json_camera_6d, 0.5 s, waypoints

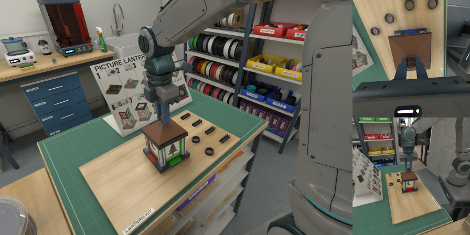R -40 3 560, 2 82 58, 59 46 -67, 19. Camera 492, -2 -82 -57
{"arm": {"position": [-0.040, 0.003, 0.560], "rotation": [0.810, -0.352, 0.469, 0.586, 0.456, -0.670], "gripper": 0.019}}

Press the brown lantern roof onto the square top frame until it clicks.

{"arm": {"position": [-0.040, 0.012, 0.566], "rotation": [0.804, -0.354, 0.478, 0.595, 0.450, -0.666], "gripper": 0.000}}
